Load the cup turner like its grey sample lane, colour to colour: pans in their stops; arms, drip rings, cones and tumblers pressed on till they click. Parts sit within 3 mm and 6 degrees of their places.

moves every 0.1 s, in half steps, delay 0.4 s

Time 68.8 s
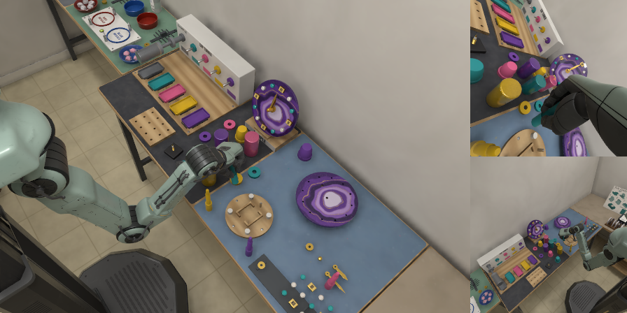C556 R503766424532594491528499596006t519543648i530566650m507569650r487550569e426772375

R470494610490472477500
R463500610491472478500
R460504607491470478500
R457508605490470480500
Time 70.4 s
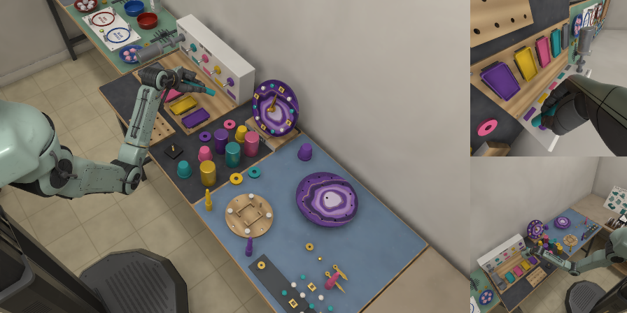C556 R467768518585549522457537582006t519543648i530566650m507569650r487551568e411764410

R429526582500466473500
R432526581500466473500
R436524579503468472500
R441518579505470474500
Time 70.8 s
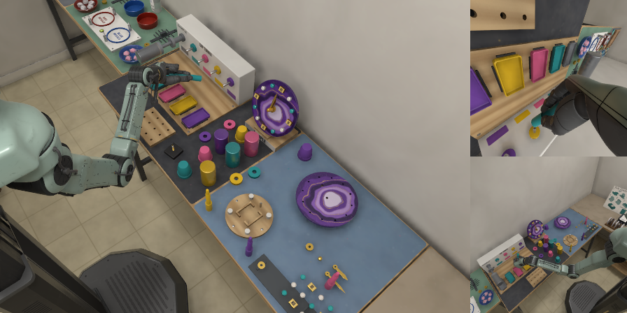C556 R451772538586532541448549570006t519543648i530566650m507569650r487551568e405762416

R464514568503474480500
R486508555504480485500
R511504538503490492500
R524504525501496498500
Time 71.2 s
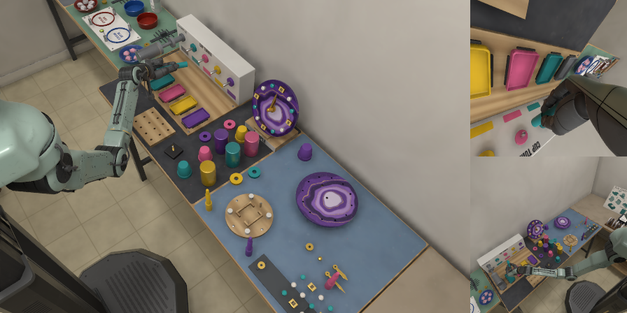C556 R436776557579513560446560558006t519543648i530566650m507569650r487551568e400757423

R520504510
hold
hold
hold
